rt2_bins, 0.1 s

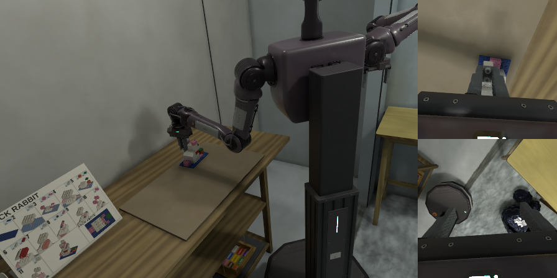R 369 -490 299, 0 0 -100, 0 -100 0, 110. L 392 526 147, 0 1 -100, 58 81 0, 15. Base. Camera -957 487 864, 89 -6 -46, -15 -98 -15

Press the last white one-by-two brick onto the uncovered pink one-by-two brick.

0 128 128 128 128 128 128 0 141 117 134 128 128 125 240 128 128 128
